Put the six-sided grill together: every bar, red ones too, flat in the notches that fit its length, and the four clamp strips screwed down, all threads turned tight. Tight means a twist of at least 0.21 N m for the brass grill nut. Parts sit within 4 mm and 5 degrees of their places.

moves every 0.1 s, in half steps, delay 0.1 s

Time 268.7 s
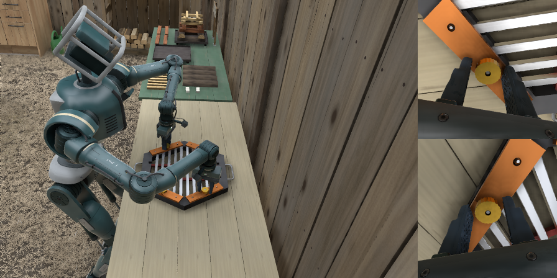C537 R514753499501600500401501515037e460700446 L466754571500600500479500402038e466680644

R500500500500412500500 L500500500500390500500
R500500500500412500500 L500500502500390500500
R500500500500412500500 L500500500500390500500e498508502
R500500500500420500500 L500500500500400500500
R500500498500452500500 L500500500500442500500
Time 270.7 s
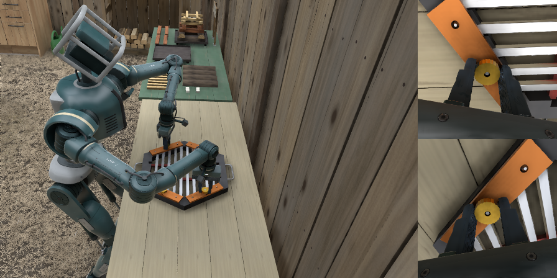C537 R513753499501600500401501514028e460699446 L466754570500600500470500405028e466680643

R502500500500582500500 L498500502500610500500
R502500500502580500500 L498500502502610500500
R502500500502580500500 L499500504502610500500e503484493
R502500500500582500500 L499500504502610500500
R502500500500582500500 L501500504502610500500
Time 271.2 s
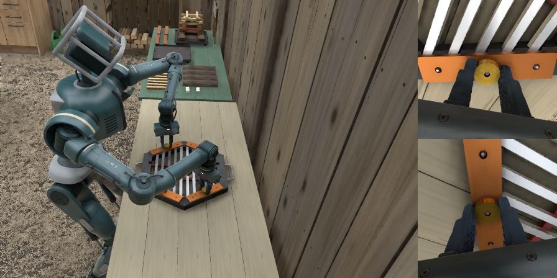C537 R513753499501600500439501579028e459702446 L466754570500600500402500478028e467677643

R502500500500580500500 L501500504502610500500
R502500500500580500500e497516505 L501500504502610500500e503488495
R502500500500582500500 L501500504502608498500
R504500499500582500500 L503500504500610498500
R504500499500580500500 L503500504500610500500e501486494
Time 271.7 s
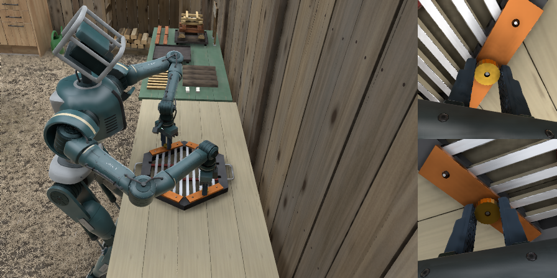C537 R513753499501600500511500599028e459705447 L465754570500600500432500573028e467675642

R504500497500580500500 L503500504500610498500
R504500497500582500500 L502500502500610498500
R504500497500582500500 L502500502500610498500
R504500497500578498500 L502500502500610498500e501486494
R502500498500562498500 L502500502500610498500
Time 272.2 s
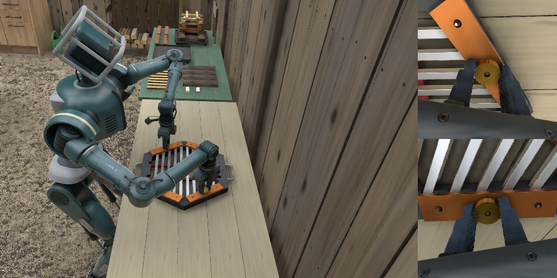C537 R513753499501600500577499564028e458708448 L465754571500600500529500596028e467672641

R502500498500546500500 L502500500500610498500
R500500500500530500500 L502500500500610500500
R500500500500518500500 L502500500500600500500e503488491
R500500500500510500500 L502500500500558500500
L502500498500520500500
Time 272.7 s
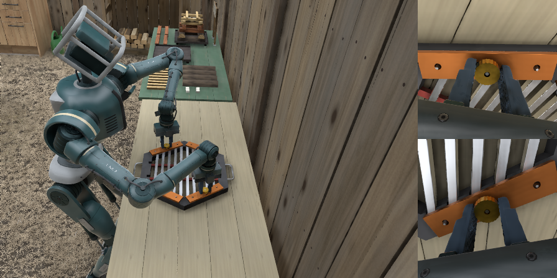C537 R513753499501600500593499536028e458710449 L466754571499600501595500531028e468669640

hold
hold
L502500498498500498510
L502500498498500498509
hold
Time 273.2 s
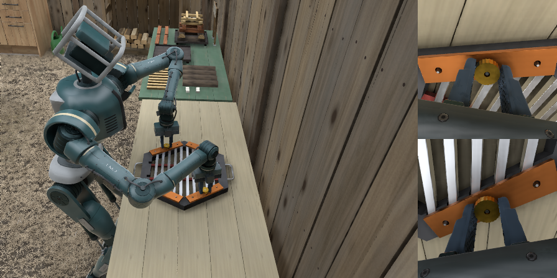C537 R513753499501600500593499536027e458710449 L466754571500600500596500527033e468669640

hold
L498500500500488500500
L498500500500450502500
L500500500500412502500
L500502502502396500500
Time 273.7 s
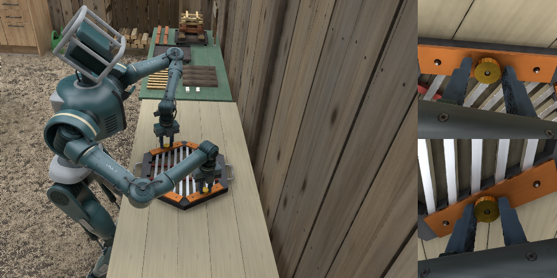C537 R513753499501600500593499536027e458710449 L466754571500600500586500551037e468669640

L500500502502394500500e500508500
L500500500500394500500
L500500500500392500500
L500500500500392500500e499508504
L500500500500394500500
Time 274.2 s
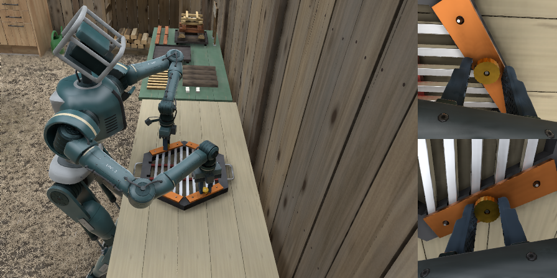C537 R513753499501600500593499535027e458710449 L466754571500600500502500600037e467673641

L500500500500394500500
L500500500500394500500e499506504
L500500500500394500500
L500500500500394500500
L500500500500392500500
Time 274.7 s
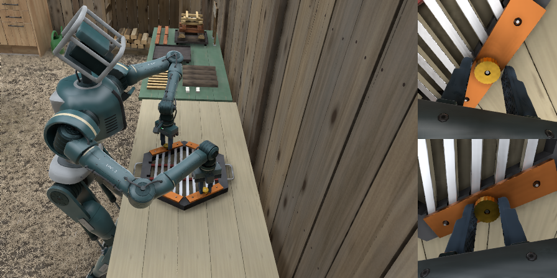C537 R513753499501600500593499535027e458710449 L466754571500600500417500555037e467675642

L500500500500392500500e500504500
L500500500500394502500
L500500500500394502500
L500500500500394500500
L500500500500394500500e498506502
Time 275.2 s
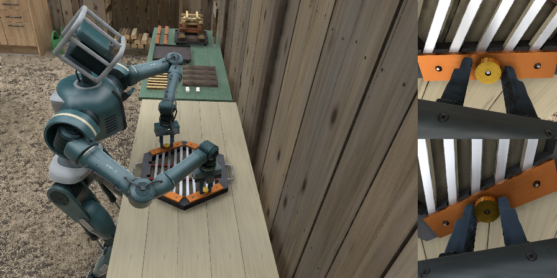C537 R513753499501600500594499535027e458710449 L466754571500600500409500458037e467677643

L500500500500392500500
L500500500500394500500
L500500500500394500500
L500500500500404500500e498508502
L500500500500442500500
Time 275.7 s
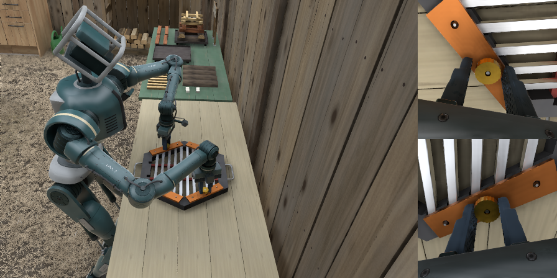C537 R513753499501600500594499535027e458710449 L466754571500600500486500401037e466681644

hold
hold
L500500500500500500463
hold
hold
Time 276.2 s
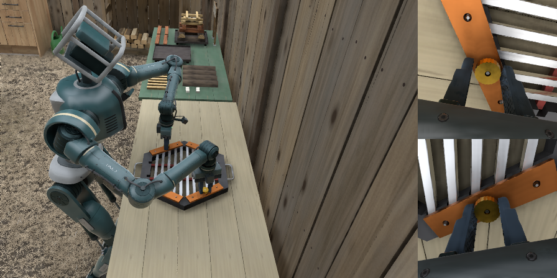C537 R513753499501600500594499535027e458710449 L466754571500600500503500400030e466681644

hold
L500500502500510500500
R500500500500502500500 L500500502500546500500
R500500500500504500500 L500500502500582500500e501488496
R500500500500506500500 L500500502500598500500
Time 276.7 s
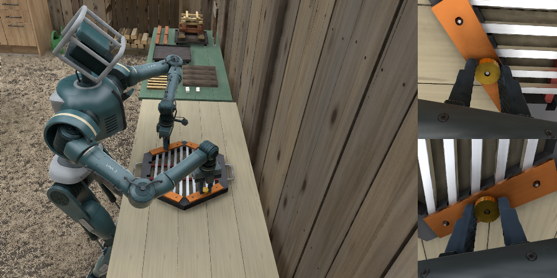C537 R513753499501600500594499535027e458710449 L466754571500600500480500402028e466681644

R500500500500506500500 L500500502500602500500
R500500500500506500500 L500500502500602500500
R500500500500508500500 L500500502500600500500e501490496
R500500502500508500500 L500500502500600500500
R500500502500506500500 L500500502500602500500e502486498
